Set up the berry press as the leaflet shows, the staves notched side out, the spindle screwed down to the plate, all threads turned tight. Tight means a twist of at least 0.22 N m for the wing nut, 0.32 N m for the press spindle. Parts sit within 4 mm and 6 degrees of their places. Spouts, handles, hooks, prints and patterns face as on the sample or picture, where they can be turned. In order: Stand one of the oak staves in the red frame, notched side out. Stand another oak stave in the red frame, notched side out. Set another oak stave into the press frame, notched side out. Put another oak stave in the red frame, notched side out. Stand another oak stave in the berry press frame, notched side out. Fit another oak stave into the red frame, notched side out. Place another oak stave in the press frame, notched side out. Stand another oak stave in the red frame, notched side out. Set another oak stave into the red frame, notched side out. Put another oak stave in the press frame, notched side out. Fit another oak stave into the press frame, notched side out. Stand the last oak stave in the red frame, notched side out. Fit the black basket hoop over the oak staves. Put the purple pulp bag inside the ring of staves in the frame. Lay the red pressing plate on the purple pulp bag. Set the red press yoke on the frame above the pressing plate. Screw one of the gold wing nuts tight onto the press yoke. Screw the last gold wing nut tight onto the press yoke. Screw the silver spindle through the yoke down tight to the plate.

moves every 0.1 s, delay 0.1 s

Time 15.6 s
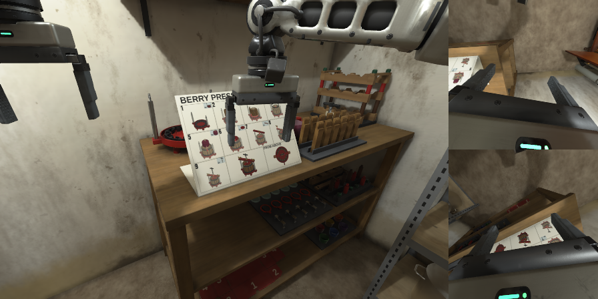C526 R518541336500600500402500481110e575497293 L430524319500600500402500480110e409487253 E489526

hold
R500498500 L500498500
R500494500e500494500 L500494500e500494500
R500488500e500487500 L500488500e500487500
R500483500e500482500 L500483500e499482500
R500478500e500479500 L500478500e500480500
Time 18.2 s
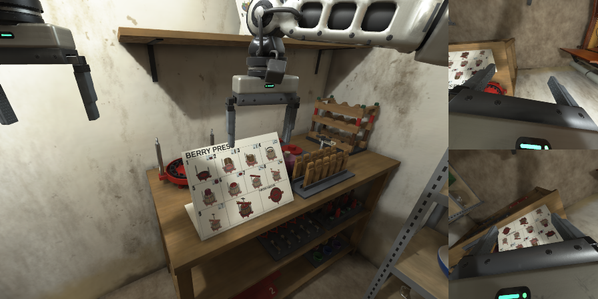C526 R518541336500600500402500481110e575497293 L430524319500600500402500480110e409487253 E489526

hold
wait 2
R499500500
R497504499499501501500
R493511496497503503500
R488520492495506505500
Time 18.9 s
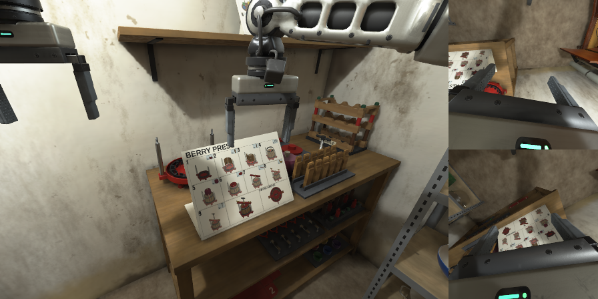C526 R517542335499600499402499482110e575498293 L430524319500600500402500480110e409486253 E489526

R482528487492508506500
R477534482489511508500
R473538475485514510500
R471541468482517510500e506528513
R469541460478521509500e506533513
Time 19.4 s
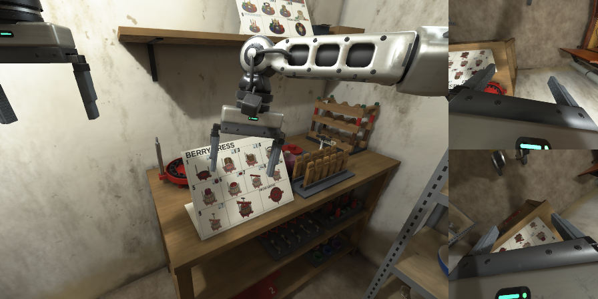C526 R506560325483596480402483504110e577509299 L430524319500600500402500480110e409486253 E489526

R468539453473524508500e507537512
R467535447469526507500e508539510
R468528442465528504500e510540507
R471520439461530501500e511541504
R474512439457530497500e512543501
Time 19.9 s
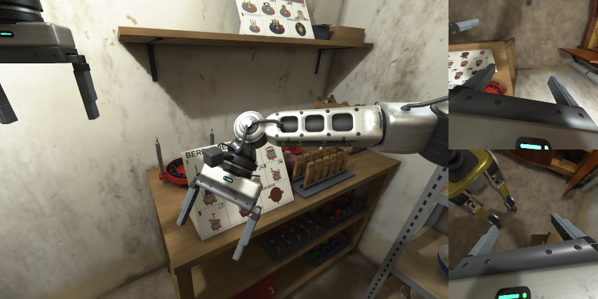C526 R488578298455572447419492558110e581529304 L430524319500600500402500480110e409486252 E489526

R478504440453529494500e512542499
R481497444451528491500e514543494
R484492450450526487500e514543491
R488488457449523485500e513539489
R492486464449520484500e513535487
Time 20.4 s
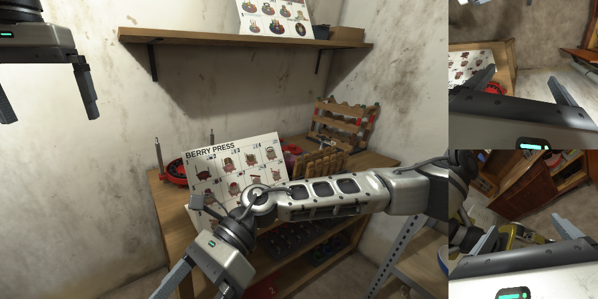C526 R478578268430526433461564566110e587552301 L430524319500600500402500480110e409487253 E489526

R494486470451517483500e512531486
R497486475454514483500e512529484
R499488479457512484500e511526483
R500490484461509486500e510521485
R501492487466507488500e508517487
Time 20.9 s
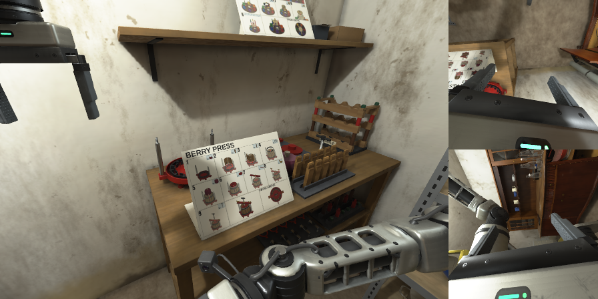C526 R476571254416497447499600496110e593566293 L430524319500600500402500480110e409486253 E489526

R501494490471505489500e507514488 L500500500
R502495493477504491500e506511489
R502496495484503494500
R501498497490501496500
hold
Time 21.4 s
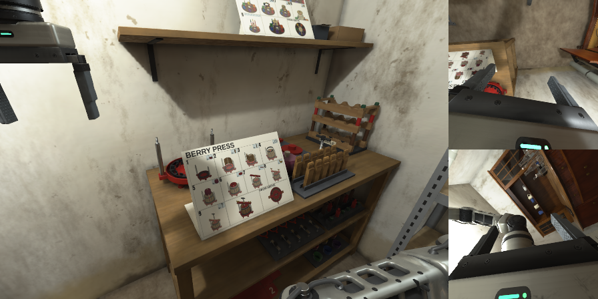C526 R476568249410489457512587453110e596571288 L430524319500600500402500480110e409486253 E489526

R500500499499500500500
hold
R500500500
hold
hold
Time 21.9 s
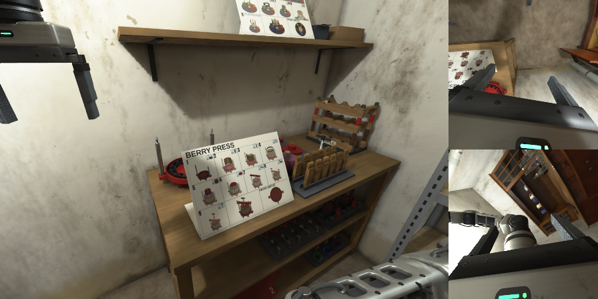C526 R476568249410489457513586451110e596571288 L430524319500600500402500480110e409486253 E489526

L500501500500498500500
L499503500500496500500
L499505500499493500500e496504502
L499506500499490500500e495506503
L499508500499488500500e495506503
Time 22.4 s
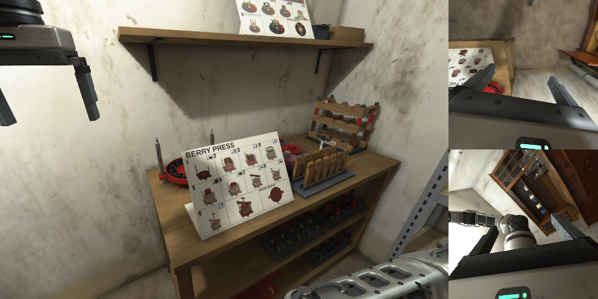C526 R476568249410489457513586451110e596571288 L430525319500600499404500473110e408488253 E489526

L498509500499485500500e494507503
L498510500498482500500e493508504
L497511500498480500500e492509504
L497513499498479500500e491510503
L497514499499476501500e491511503
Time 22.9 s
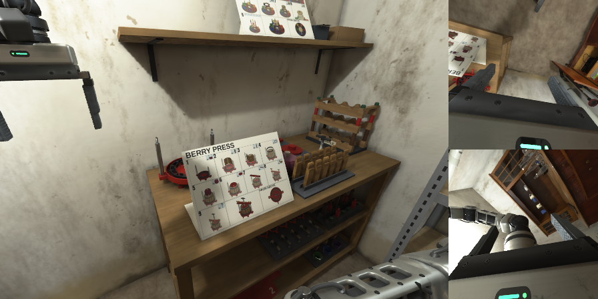C526 R476568249410489457513586451110e596571288 L429531319500600496417498444110e404492255 E489526

L497514499499474501500e490512503
L496515499498473501500e490513503
L495515499498471501500e490514503
L495515499499469501500e489515502
L495515499499468501500e489515502
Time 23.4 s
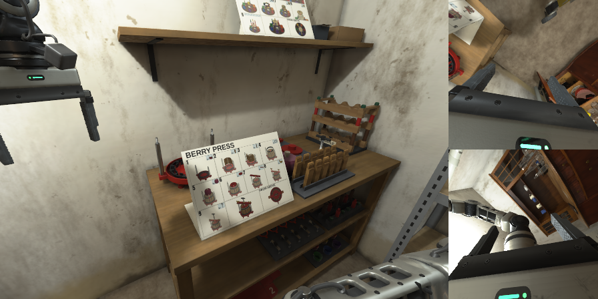C526 R476568249410489457513586451110e596571288 L427539319501600494455495411110e399499257 E489526

L495515498499468502500e489515501
L494515498500467502500e489515501
L494514499500466502500e489516500
L494513499500466502500e490516500
L493513498500466502500e490515499
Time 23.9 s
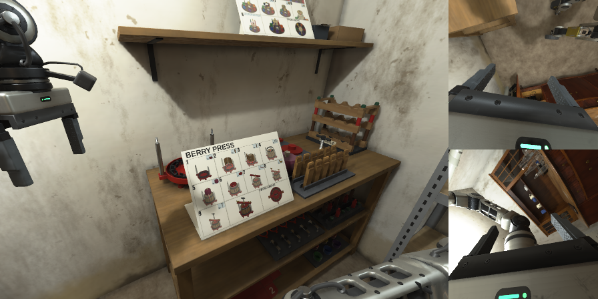C526 R476568249410489457513586451110e596571288 L424546318501600494515494401110e393508257 E489526

L493513498500466501500e490515498
L493512498501467501500e490515498
L493511498501468502500e491514497
L493510498501469502500e492513497
L492509498501471501500e492514497
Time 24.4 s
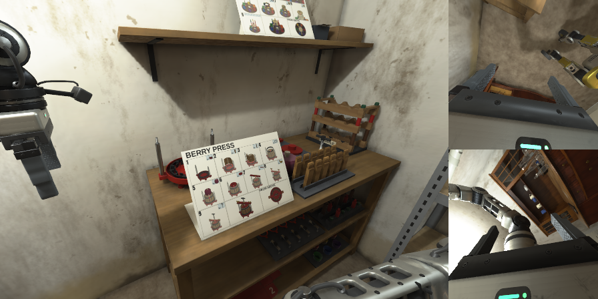C526 R476568249410489457513586451110e596571288 L420553317501600496570496428110e388516256 E489526

L492508498501473501500e493512497
L493508498501474501500e494509496
L494507499501477501500e495508497
L494506499501479501500e495508496
L495505499501482500500e496507497
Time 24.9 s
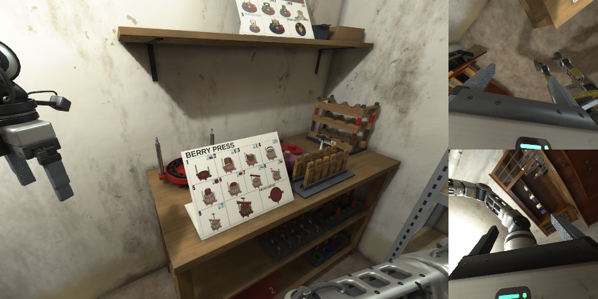C526 R476568249410489457513586451110e596571288 L416557316501600498595499469110e384521254 E489526

L496504499501485500500e497506498
L496503499501488501500e497505498
L497502499500491501500e498503498
L498501499500494500500
L500501500500497500500
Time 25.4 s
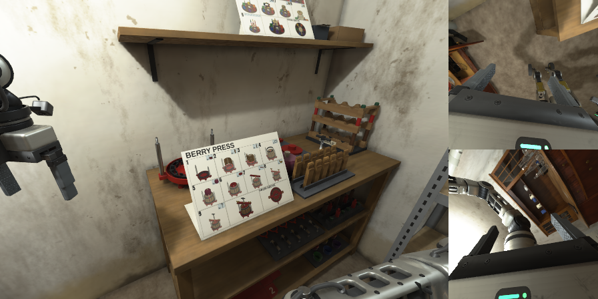C526 R476568249410489457513586451110e596571288 L414559315500600500600500492110e383523253 E489526

L500500500500499500500
hold
hold
hold
B501500496
B504500488
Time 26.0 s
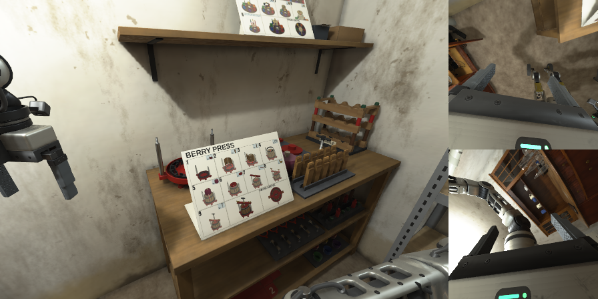C526 R476568249410489457513586451110e596571288 L414559315500600500600500494110e383523253 E489526

B507500479
B511500469
L501500501 B514499460
B517499451
B519499443
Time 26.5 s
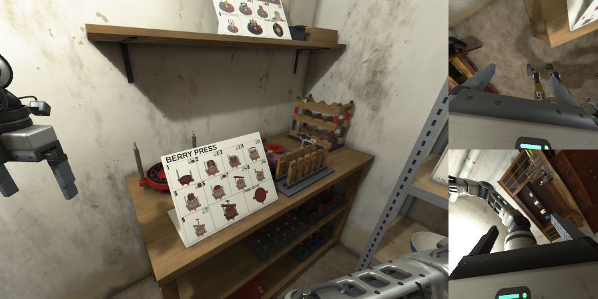C526 R476568249410489457513586451110e596571288 L414559316500600500600500494110e383523253 E489526

L501500501 B521499436
B523499431
B524498427
B526498423
R501500500 L501500500 B527498420
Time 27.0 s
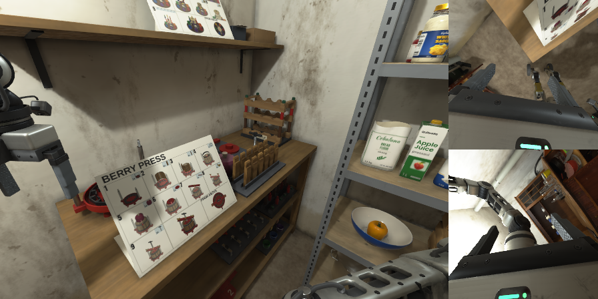C526 R476568249410489457513586451110e596571288 L414559316500600500600500494110e384523253 E489526

B527498419
B527498419
B526498421
L500500500 B526498423
B524498427
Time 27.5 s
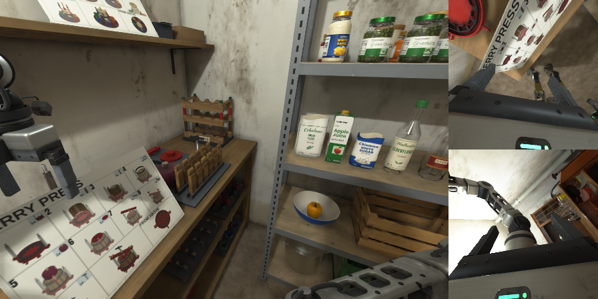C526 R476568249410489457513586451110e596571287 L414559316500600500600500494110e384523253 E489526

B523499432
B521499438
B519499444
B516499452
L500500499 B513499461
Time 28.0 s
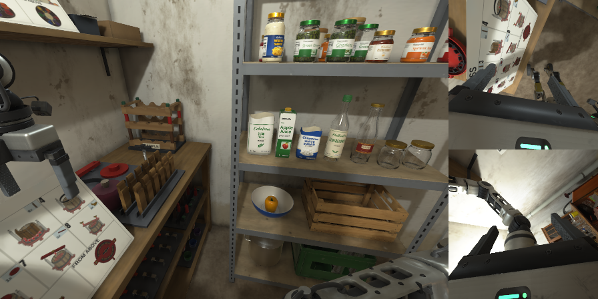C526 R476568249410489457513586451110e596571287 L414559316500600500600500494110e383523253 E489526

B510500470
L499500499 B507500479
L499500499 B503500489
B504500497
B513500500
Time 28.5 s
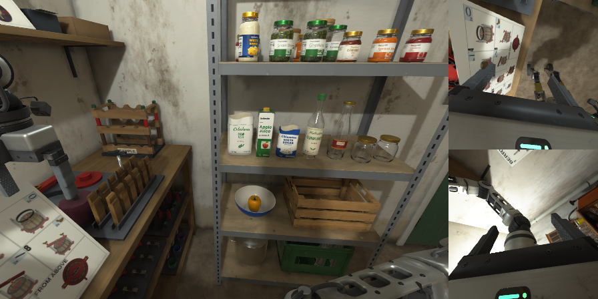C526 R476568249410489457513586451110e596571288 L414559316500600500600500494110e383523253 E489526

L499500500 B528500500
B541500500
B552500500
B558500499
B561500499
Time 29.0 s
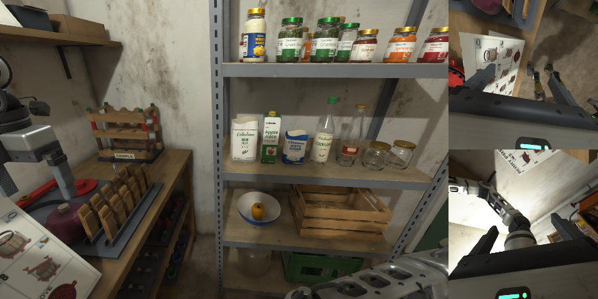C526 R476568249410489457513586451110e596571288 L414559315500600500600500494110e383523253 E489526

B559500500
B554500500
B545500500
B533500500
B519500500
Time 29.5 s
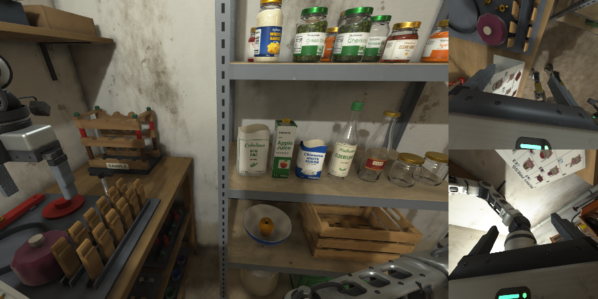C526 R476568249410489457513586451110e596571287 L414559315500600499600500494110e383523252 E489526

hold
hold
hold
hold
R499500501
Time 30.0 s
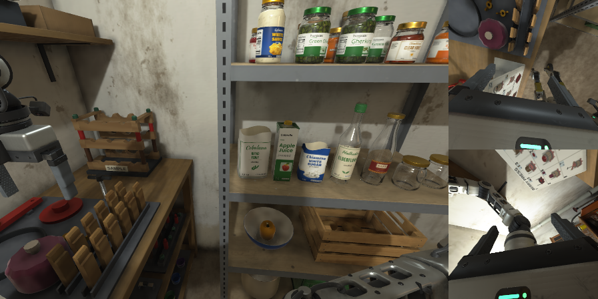C526 R476568249410489457513586451110e596571288 L414559315500600500600500494110e383523253 E489526

hold
L500500500
hold
hold
hold
E504501
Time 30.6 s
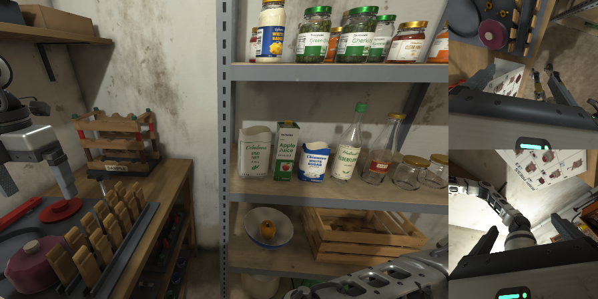C526 R476568249410489457513586451110e596571288 L414559315500600500600500494110e383523253 E489526

E522504
E551509
E585515
E614520
E636524
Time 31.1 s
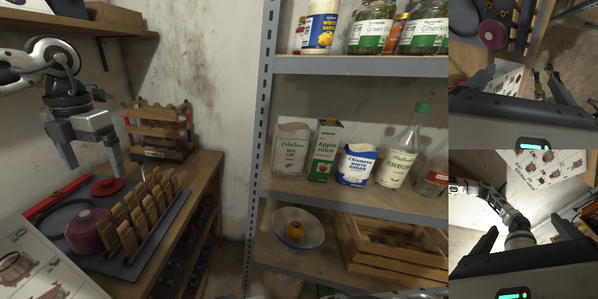C529 R485567255402489486498586449110e611570256 L446558337500600500594500465110e398522286 E506529

E647526
E646526
E633524
E610520
E577514
